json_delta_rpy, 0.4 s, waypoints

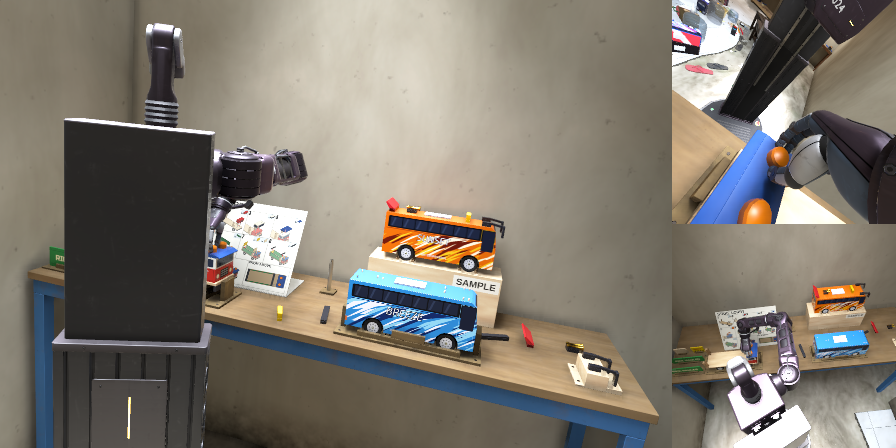R 441 -91 950, -1 0 -100, -89 46 1, 23, tips 12 21 104, 20 56 105, 5 57 105, -8 34 56, -18 32 50. Base. Camera -1021 -190 1358, 96 -18 -20, -16 -98 11

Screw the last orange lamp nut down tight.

{"arm": {"position": {"x": 0.4, "y": -2.1, "z": 0.1}, "rotation": {"roll": -0.6, "pitch": -0.2, "yaw": 4.1}, "grip": 0.07, "thumb": {"thumb_x": 1.0, "thumb_y": 10.8, "thumb_z": -2.8}, "index": {"index_x": -0.9, "index_y": -4.7, "index_z": -1.3}, "middle": {"middle_x": 0.0, "middle_y": -4.7, "middle_z": -1.7}, "ring": {"ring_x": 0.0, "ring_y": 0.0, "ring_z": -2.0}, "little": {"little_x": 1.0, "little_y": 0.0, "little_z": -2.0}}, "base": {"forward": -0.1, "left": 0.1, "turn_left": 0.0}}
